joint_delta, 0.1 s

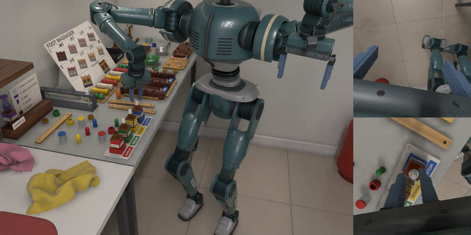R joints 103 53 -117 129 -92 82 14, 322 -228 118, -8 -16 -98, -87 49 -1, 24. L joints 16 119 5 114 125 -98 24, 305 397 373, 0 0 -100, 0 -100 0, 110. Torso joints 405. Base. Camera 1174 567 753, -70 -48 -53, -57 82 1

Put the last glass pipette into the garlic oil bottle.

R525570503502509518432503 L500500501500500500500500 B500500500
